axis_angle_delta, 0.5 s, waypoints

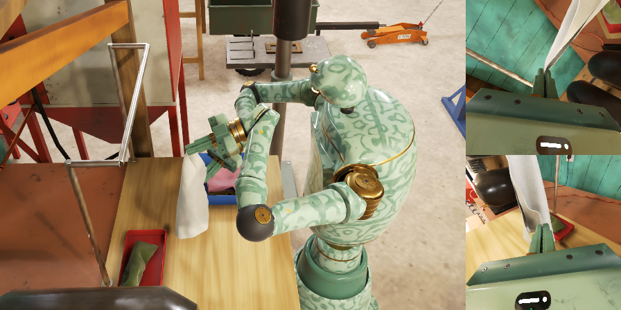R 484 45 227, 63 72 -29, 77 -61 17, 2. L 510 137 424, 93 19 -32, -31 86 -41, 2. Base. Camera 403 1072 1235, 0 -75 -66, -100 1 0

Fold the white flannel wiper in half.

right position: -1.2 -0.9 1.6; rotation: -0.93 -0.14 -0.33 9.0; gripper: 0.0
left position: -1.4 1.5 0.1; rotation: -0.62 0.61 0.50 9.3; gripper: 0.0
base: 0.0 0.0 0.0
